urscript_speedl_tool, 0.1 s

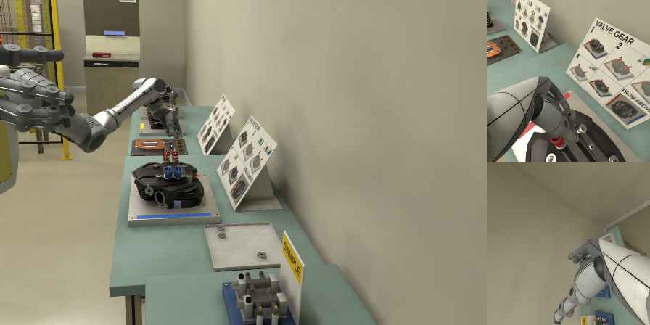R -237 116 612, 91 5 41, 36 40 -84, 104, tips 9 -10 133, 25 112 135, 7 113 135, -11 113 131. L -232 564 1773, 42 77 -48, -25 -41 -88, 11, tips 16 -31 122, 18 -70 124, 7 -47 74, -11 -45 67. Base. Camera 790, 2 35 94, 100 -5 0

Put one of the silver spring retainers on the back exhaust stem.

speedl(in_tool([0.000, 0.000, 0.000, 0.00, 0.00, 0.00]), a=5) # right
rq_move(0) # right
set_thumb([0.000, 0.000, 0.000]) # right
set_index([0.000, 0.000, 0.000]) # right
set_middle([0.000, 0.000, 0.000]) # right
set_ring([0.000, 0.000, 0.000]) # right
speedl(in_tool([-0.064, -0.023, 0.066, 0.00, 0.00, 0.00]), a=5) # left
rq_move(236) # left
set_thumb([0.000, 0.000, 0.000]) # left
set_index([0.000, 0.000, 0.000]) # left
set_middle([0.000, 0.000, 0.000]) # left
set_ring([0.000, 0.000, 0.000]) # left
set_base([0.000, 0.000, 0.00])
